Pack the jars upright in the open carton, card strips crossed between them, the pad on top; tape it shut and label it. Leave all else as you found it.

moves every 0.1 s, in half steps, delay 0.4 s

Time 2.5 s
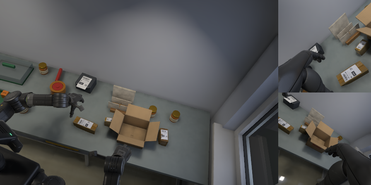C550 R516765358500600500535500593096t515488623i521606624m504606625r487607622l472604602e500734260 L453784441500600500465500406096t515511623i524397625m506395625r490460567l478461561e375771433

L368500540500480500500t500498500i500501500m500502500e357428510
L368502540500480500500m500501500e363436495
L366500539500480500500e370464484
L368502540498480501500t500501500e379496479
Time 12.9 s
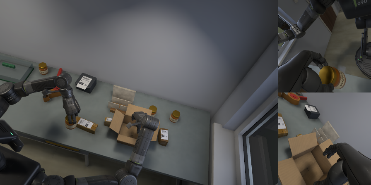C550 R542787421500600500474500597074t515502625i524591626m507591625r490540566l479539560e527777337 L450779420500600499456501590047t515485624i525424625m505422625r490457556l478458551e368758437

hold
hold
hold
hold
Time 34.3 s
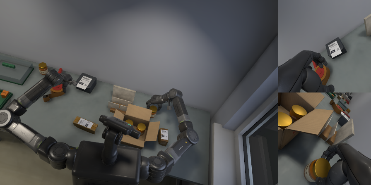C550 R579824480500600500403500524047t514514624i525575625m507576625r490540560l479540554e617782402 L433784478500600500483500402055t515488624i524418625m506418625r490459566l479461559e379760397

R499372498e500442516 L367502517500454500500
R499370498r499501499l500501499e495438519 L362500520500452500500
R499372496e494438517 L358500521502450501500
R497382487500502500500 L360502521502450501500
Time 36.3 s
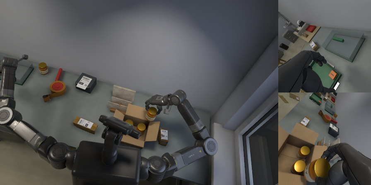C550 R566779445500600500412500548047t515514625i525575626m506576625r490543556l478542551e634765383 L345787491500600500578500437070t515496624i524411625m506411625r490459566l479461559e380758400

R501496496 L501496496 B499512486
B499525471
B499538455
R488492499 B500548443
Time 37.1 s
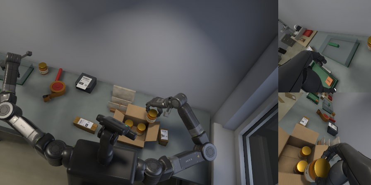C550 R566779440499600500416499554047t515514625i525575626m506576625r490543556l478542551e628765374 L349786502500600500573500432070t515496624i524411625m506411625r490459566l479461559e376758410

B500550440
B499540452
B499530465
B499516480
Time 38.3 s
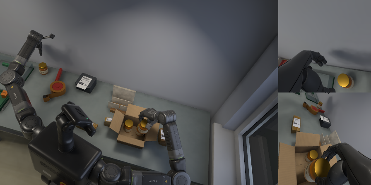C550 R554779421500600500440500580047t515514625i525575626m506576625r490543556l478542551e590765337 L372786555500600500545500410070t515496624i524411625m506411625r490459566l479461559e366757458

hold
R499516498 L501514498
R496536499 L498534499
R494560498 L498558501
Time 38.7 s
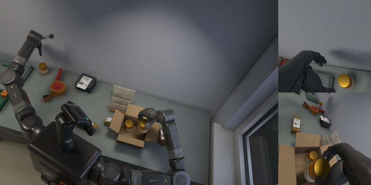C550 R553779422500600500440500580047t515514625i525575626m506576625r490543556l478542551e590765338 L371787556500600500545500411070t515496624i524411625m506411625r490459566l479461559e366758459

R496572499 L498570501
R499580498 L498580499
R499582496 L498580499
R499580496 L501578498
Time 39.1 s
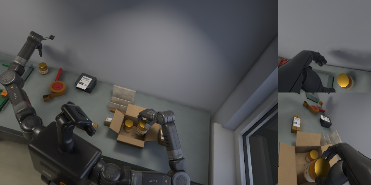C550 R553783422500600500440500580047t515514625i525575626m506576625r490543556l478542551e590767337 L371790556500600500545500411070t515496624i524411625m506411625r490459566l479461559e365759458

R501578496 L501574498
R501578498 L501566498
R501574498e497516489 L501552498
R501558498 L501540496
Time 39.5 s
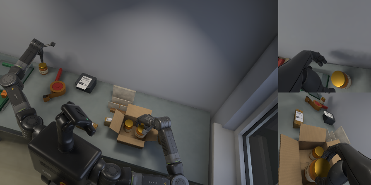C550 R552799422500600500440500580047t515514625i525575626m506576625r490543556l478542551e589772333 L371806557500600500545500410070t515496624i524411625m506411625r490459566l479461559e364764457

R501538496 L501528496
R501522498 L501514498
R499518496 L501504498
R501508498
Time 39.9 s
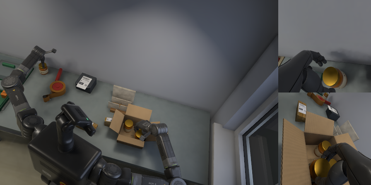C550 R552815422500600500440500580047t515514625i525575626m506576625r490543556l478542551e588777330 L371820557500600500545500411070t515496624i524411625m506411625r490459566l479461559e364769457

hold
hold
hold
hold
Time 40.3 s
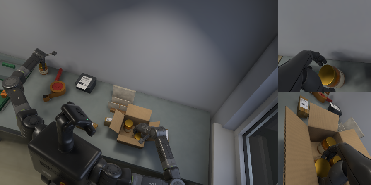C550 R552822422500600500440500580047t515514625i525575626m506576625r490543556l478542551e588778329 L371824557500600500545500411070t515496624i524411625m506411625r490459566l479461559e365770457

L501494498
hold
hold
L501496498
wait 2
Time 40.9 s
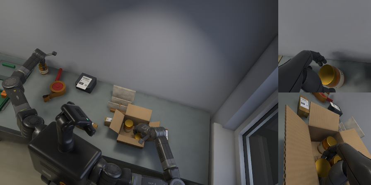C550 R552822422500600500440500580047t515514625i525575626m506576625r490543556l478542551e588779329 L371824557500600500545500411070t515496624i524411625m506411625r490459566l479461559e365770457

R501500498t501519497i498490498m500491498 Lt500494500i500505500m500506500
Rt500501500i500499500m500499500 Lt500488500i500511500m500511500
Rt500499500i500501500m500501500 Lt500488500i500512500m500512500
Rt500499500i500502500m500502500 Lt500489500i500512500m500512500
R501500496t500499500i500502500m500502500 Lt500495500i500499500m500499500
Rt500498500i500503500m500503500 Lt500489498i499505499m500505498r500500499l500500499
Rt500497500i500505500m500505500r500500503l501498502 Lt502475495i499511498m499511497r500500497l500500497
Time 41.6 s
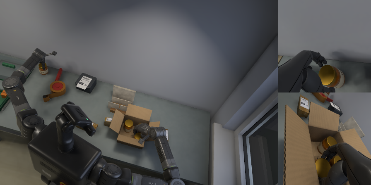C550 R552822422500600500440500580049t515512625i524576626m506576626r490543556l478542551e588779329 L371824557500600500545500411060t515491624i524415626m506416625r490459566l479461559e365770457

Rt500499500i499504500m500504500r500499503l501497503 Lt503465491i498518497m499518495
Ri499502500m500501500r500498507l500499504 Lr500500497
Rt500501500r500499504l500499503 Lt503464490i498520497m500519495r500500497l501499498
Li499520496l501499498
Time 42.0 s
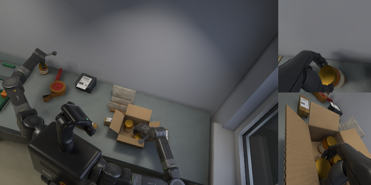C550 R552823422500600500440500580054t515510625i525579626m506580626r490543556l478542551e588779329 L371824557500600500545500411050t515485624i524420625m506420625r490459566l479461559e365770457

Rt500502500r500500502l501500502 Lr500500497l501499498
Rr500500502l501500502 Lr500500497l500500498
R501496498r500500502 L502494499
R501482498r500500502l500500502 L502480499i497519496r500499497l500500498e499488498
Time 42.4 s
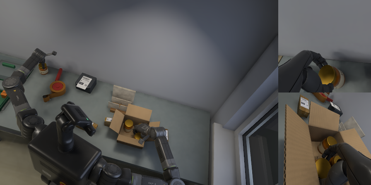C550 R552823422500600500440500580057t515510625i524582626m506582626r490541562l478539555e588779329 L371824557500600500545500411048t515484624i524421626m506421625r490459562l479460556e365770457

R501462498r500500502l500500502 L503458497e496480499
R501430498 L499420498
R501404496r500499501 L499390496t504464489r499499498l500499499
R502386499 L499370498
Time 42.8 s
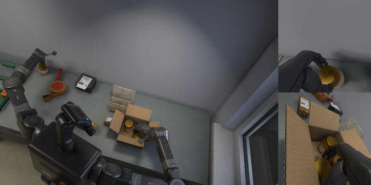C550 R552823422500600500440500580056t515511625i524582626m506582626r490541564l479539557e588779329 L371824557500600500545500411047t515484625i525422625m506422625r490459559l479460553e365770457

R503384503 L503370495
R507394522 L513382489500504500500
R511410544 L526396480500508500500
R518434573 L546420467500516500500
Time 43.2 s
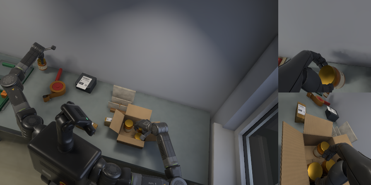C550 R552808422500600500440500580055t515512625i524582626m506582626r490540566l479539559e588775330 L371809557500600500545500411047t515484625i524422625m506422625r490458557l479459552e364765457

R527452596e489480605 L567440451500522500500e478486482
R532468614e478478614 L587464436500530500500e465494476
R535472621e469476618 L603478424500536500500e467500475
R530478613502498499500e463476610 L611490415500538500500e473504478
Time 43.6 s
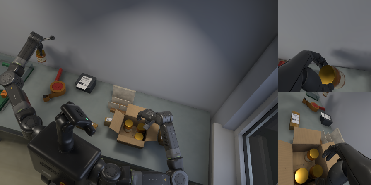C550 R554788428500600500440500580055t515512625i524582626m506582626r490540566l479539559e589770340 L374787554500600500541500409047t515484624i524422625m506422625r490458556l478458551e365759458

R524482597e461474593 L614494414498538499500e481504485
R519488569 L616494413498540499500e490502491
R514492543 L615492414499540498500e497500497
R510496517 L616492413499540498500
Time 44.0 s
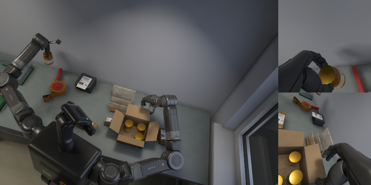C550 R560781452499600499440500580055t515512625i524582626m506582626r490540566l479539559e585766362 L392781542499600500521501402047t516484624i524422625m506422625r490458556l478458551e359758454

L615492414499538498500
R501498496500500500500 L615492414500540500500
R501500498 L615494414500540500500
L615494414498540499500
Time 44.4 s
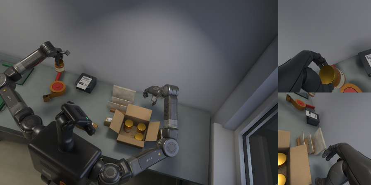C550 R563780465500600500439500579055t515512625i524582626m506582626r490540566l479539559e579762376 L414781526500600500495500400047t516484624i524422625m506422625r490458556l478458551e356758451

L613494416498538499500e545494533
L613494416498538499500e549492534
L613492416501538498500e557496536
L614492414501540498500e567496536
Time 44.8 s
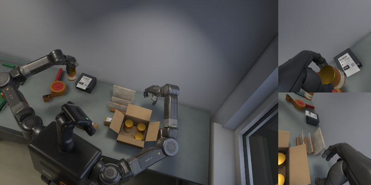C550 R563779465500600500439500579055t515512625i524582626m506582626r490540566l479539559e578761377 L437780509499600501468500405047t516484624i524422625m506422625r490458556l478458551e360758454

L611494415500540500500e575496536
L613492416500540500500e586490535
L611494417498538499500
L603492424499534498500
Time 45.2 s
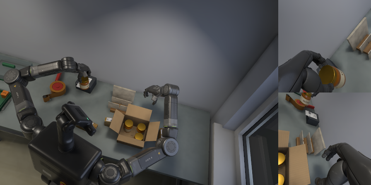C550 R563779465500600500439500579055t515512625i524582626m506582626r490540566l479539559e578761377 L459780493500600500444500417047t516484624i524422625m506422625r490458556l478458551e370758461

L587494436501530498500
L560494454501522498500t502464489r500499500
L537494470500514500500
L514494485
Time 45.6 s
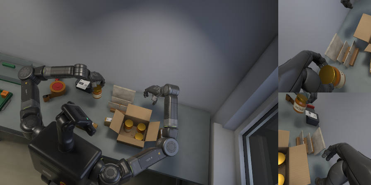C550 R563780465500600500439500579055t515512625i524582626m506582626r490540566l479539559e578761377 L482779477499600500424500435047t516484624i524422625m506422625r490458556l478458551e386756468

hold
hold
L498496499
hold
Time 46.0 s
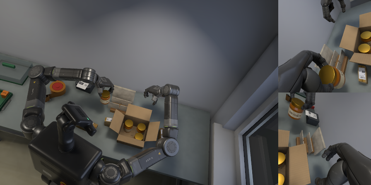C550 R563780465500600500439500579055t515512625i524582626m506582626r490540566l479539559e578761377 L493779469500600500416500446047t515484624i524422625m506422625r490457556l478458551e399756471

hold
hold
hold
L496496499
hold
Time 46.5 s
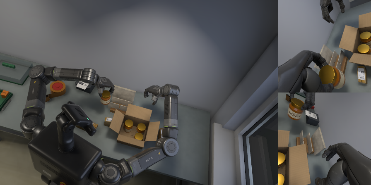C550 R563780465500600500439500579055t515512625i524582626m506582626r490540566l479539559e578761377 L494779468500600500416500446047t515484624i524422625m506422625r490457556l478458551e400756471

hold
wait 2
B497493498
B492480493
B486466489
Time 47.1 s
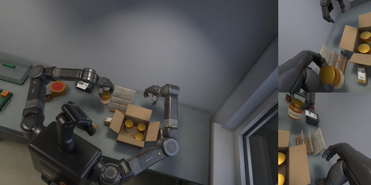C550 R563780465500600500439500579055t515512625i524582626m506582626r490540566l479539559e578761377 L493779469500600500416500446047t515484624i524422625m506422625r490457556l478458551e399756471

L510492484 B482454485
B479446482
B477442480
B477444481
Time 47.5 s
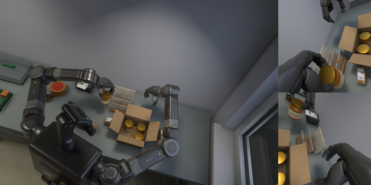C550 R565780463500600499439501580055t515512625i524582626m506582626r490540566l479539559e580761373 L495780467500600499416500446047t515484624i524422625m506422625r490457556l478458551e402756469

B479449483
B483457486
B487468489
B493483494
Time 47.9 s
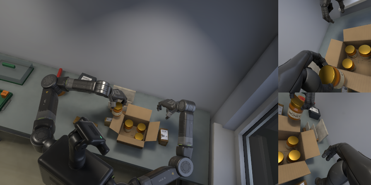C550 R586780438500600500444500583055t515512625i524582626m506582626r490540566l479539559e595761349 L516779445500600500413500451047t515484624i524422625m506422625r490457556l478458551e422756454

hold
hold
hold
hold
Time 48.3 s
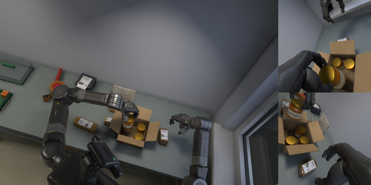C550 R601779416499600500447499585055t515512625i524582626m506582626r490540566l479539559e607761328 L532779426500600500411500454047t515484624i524422625m506422625r490457556l478458551e438756439

hold
hold
hold
hold
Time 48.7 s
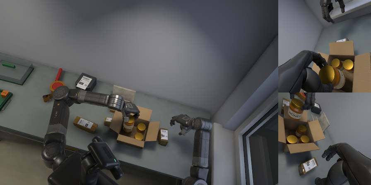C550 R601780417500600500447500585055t515512625i524582626m506582626r490540566l479539559e607761327 L532780427500600499411500454047t515484624i524422625m506422625r490457556l478458551e439756438

hold
hold
hold
L496514499
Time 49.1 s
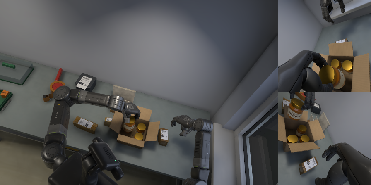C550 R602779415500600500447500585055t515512625i524582626m506582626r490540566l479539559e608761326 L533779426500600500411500455047t515484624i524422625m506422625r490457556l478458551e440756438

L493534502
L491560504
L493570504
L495580503
